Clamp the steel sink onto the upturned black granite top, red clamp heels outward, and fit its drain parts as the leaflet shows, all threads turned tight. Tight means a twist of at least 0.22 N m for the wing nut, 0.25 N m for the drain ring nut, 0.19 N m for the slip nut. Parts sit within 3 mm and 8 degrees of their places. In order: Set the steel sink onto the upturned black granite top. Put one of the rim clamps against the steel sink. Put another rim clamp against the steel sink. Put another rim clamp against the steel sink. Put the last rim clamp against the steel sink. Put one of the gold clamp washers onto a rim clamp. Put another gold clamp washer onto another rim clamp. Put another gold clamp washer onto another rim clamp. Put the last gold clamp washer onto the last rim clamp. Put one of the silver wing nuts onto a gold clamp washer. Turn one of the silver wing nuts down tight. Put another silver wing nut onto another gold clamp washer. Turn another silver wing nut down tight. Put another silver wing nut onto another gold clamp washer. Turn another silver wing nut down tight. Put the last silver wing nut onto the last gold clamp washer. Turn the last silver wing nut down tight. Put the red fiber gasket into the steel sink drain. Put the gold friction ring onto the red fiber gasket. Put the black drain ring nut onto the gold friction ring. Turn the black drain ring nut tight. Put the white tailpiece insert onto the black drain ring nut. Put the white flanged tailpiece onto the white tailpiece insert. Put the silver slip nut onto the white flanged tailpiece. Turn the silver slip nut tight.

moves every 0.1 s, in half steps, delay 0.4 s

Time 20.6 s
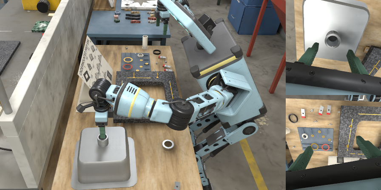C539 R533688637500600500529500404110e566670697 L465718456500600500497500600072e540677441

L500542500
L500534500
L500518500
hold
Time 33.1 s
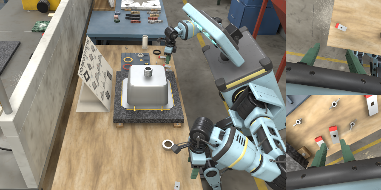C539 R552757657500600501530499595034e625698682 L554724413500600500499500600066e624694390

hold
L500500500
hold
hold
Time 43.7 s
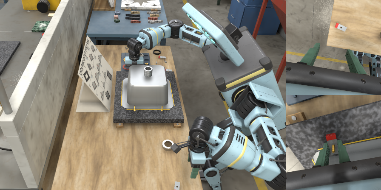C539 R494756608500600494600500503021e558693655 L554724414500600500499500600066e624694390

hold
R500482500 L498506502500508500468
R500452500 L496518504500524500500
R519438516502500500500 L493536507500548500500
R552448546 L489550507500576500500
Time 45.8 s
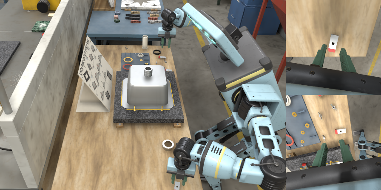C539 R544725652500600500600500500031e612694682 L546759421500600500598500480034e617696390

L496546502500494502500
L498544502
L498532500
L500518500
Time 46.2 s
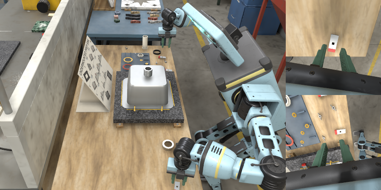C539 R544725653500600500600500500031e612694682 L546759421500600500598500481034e617696390

L500508500
hold
hold
L500500500500500500466
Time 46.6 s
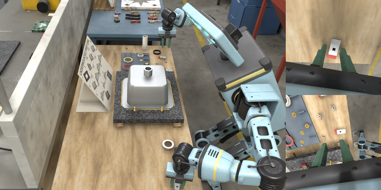C539 R544725653500600500600500500031e612694682 L545768421500600500599501483034e616697390

hold
hold
hold
hold
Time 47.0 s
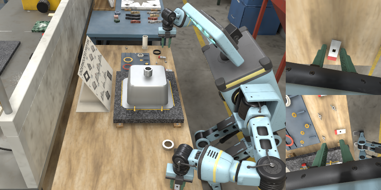C539 R544725653500600500600500500031e612694682 L545769421499600500599501483034e615698390

hold
L500486500
L498474504
L488474525500498500500
L476480552e456492506
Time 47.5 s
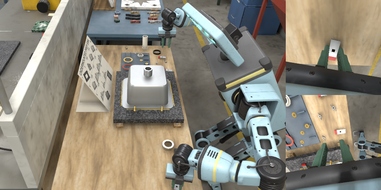C539 R544725653500600500600500500031e612694682 L545769421499600500599501483021e615698390

L463480581500496500500e429488512
L454478600502496500500e409486520
L451478609502494500500
L449476611502494500500
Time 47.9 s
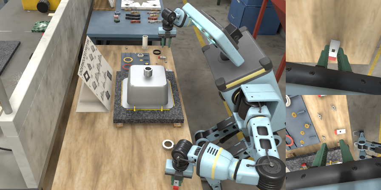C539 R544725652500600500600500500031e612694682 L544764425499600500599501484021e614697390

L449476611504494500500
L451476611504492500500e406484552
L451476611502492502500e407484562
L449476611502494502500e412482570
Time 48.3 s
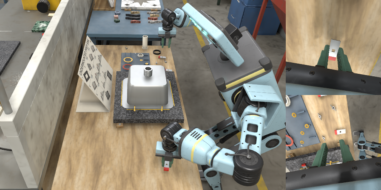C539 R544726653500600500600500500031e612694682 L535760444500600501599500487021e596695395

L449478609504494500500
L449476609504492500500
L451480609502492500500
L451476611502494502500e438486592
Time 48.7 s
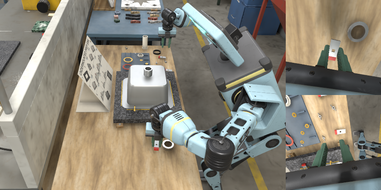C539 R544725652500600500600500500031e612694682 L525755469500600503600500493021e574692407

L451476611502494502500e442484601
L451476609502494502500e452490600
L451478607502496502500e459494606
L454486600e469498603
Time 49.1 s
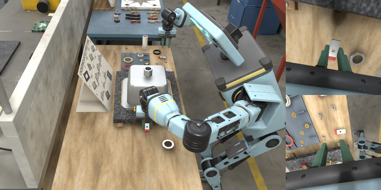C539 R544725652500600500600500500031e612694682 L514750493500600505600500498021e556690425

L463492581e479498588
L473500557
L486512527
L497522506502498500500
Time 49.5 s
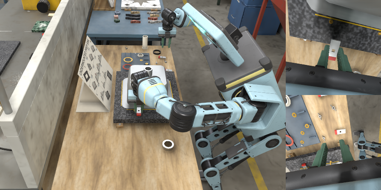C539 R544725653500600500600500500031e612694682 L502745520500600506600500502021e545687448

L498516498
L500506498500500500500
hold
hold
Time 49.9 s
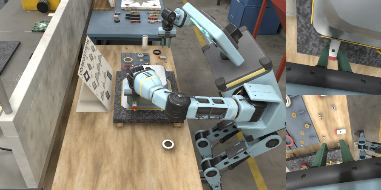C539 R544725653500600500600500500031e612694682 L497746531500600506600500503021e542688463

hold
L500502502
L501506506
L503508508
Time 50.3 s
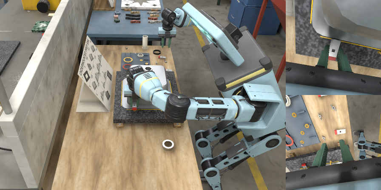C539 R544725653500600500600500500031e612694682 L497748530500600506600500503021e542689463

L503508508
L502508504
L500510502
L500510500
L500510500
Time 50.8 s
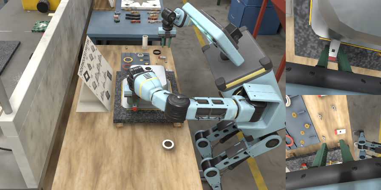C539 R544725653500600500600500500031e612694682 L498749532500600506600500503021e542690463

L500512500
L500512500
L500510500
L500510500
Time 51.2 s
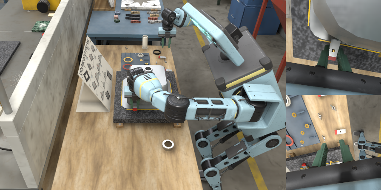C539 R544725653500600500600500500031e612694682 L498751532500600506600500503021e541691464

L500510500
L500510500
L500510500
L500510500
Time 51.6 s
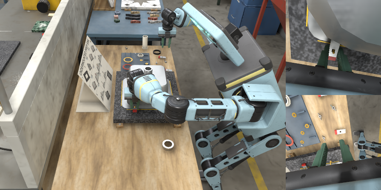C539 R544725653500600500600500500031e612694682 L498753532500600506600500503021e541692464

L500506500
hold
hold
L500500500500500500510
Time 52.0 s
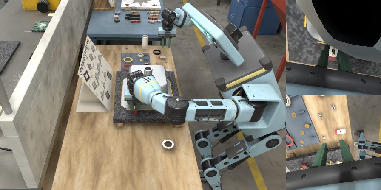C539 R544725653500600500600500500031e612694682 L498756532500600506600500503021e541694464

hold
hold
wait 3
R501506508500494500503 L500482500
R502518520500482500500 L502452500e502466498
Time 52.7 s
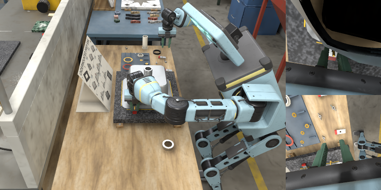C539 R544725653500600500600500500031e612694682 L498756532500600507600500503021e541694464

R503534536500460500500 L512440477500496500500e506460471
R502548552500434500500 L529456437498488500500e516470426
R503556560500418500500 L542472406498480500500e525478397
R503556560500414500500 L549478393500476500500e535484389
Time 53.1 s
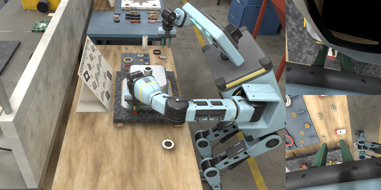C539 R544726653500600500600500502034e612694682 L498755532500600506600500503031e541693464

R503554560500412500500 L551480391500472498500e545490388
R503554562500410500500 L553482391498470498500e551488395
R503556564500410500500 L553480389498468498500e560486401
R504560566500416502500 L554480385498466498500e568490404
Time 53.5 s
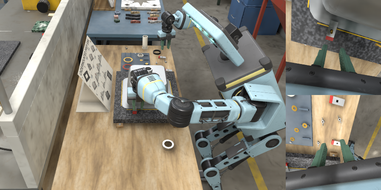C539 R544734662500600500593500538034e618697683 L502745523499600506600501509031e544686450

R503560564502428502500e508508499 L556480381498464498500e580494403
R502544550502454500500 L558478379498462498500e590496408
R501526532500480500500 L558478377498460496500
R499512514 L556478377498460496500
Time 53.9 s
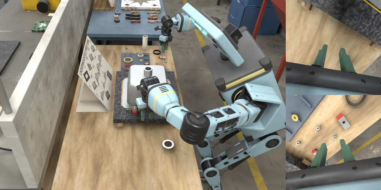C539 R545748677500600499542500591034e622698683 L514740496498600504594501533031e556683427

L556480379498462498500
R500500500 L558478379500466498500
L558478379500468496500
L558478379498470496500
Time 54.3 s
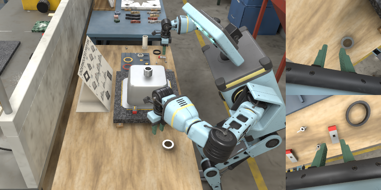C539 R546757688500600500508500600034e623699682 L525736473497600502584501555031e575683407

L556478381498472498500
L553480387498480498500
L548482400500488498500
L534488429
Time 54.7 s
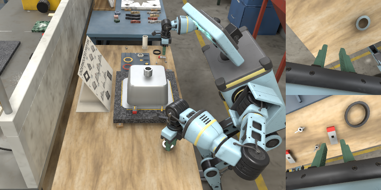C539 R546758689500600500507500600034e623699682 L539730443499600501563500578031e599688394

L520492456
L508496479
hold
hold
